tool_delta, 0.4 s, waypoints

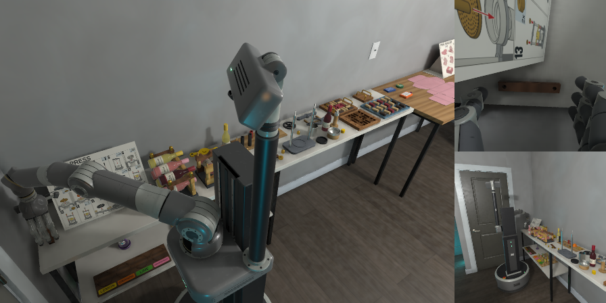R -825 1048 817, 1 100 -1, 51 -1 -86, 148, tips 0 -87 176, 30 85 178, 0 85 178, -30 85 178. Base. Camera 1906, -1 62 79, 100 1 0

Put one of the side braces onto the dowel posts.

R497500537500500500501i500500500m500500500r500500500 B500500500
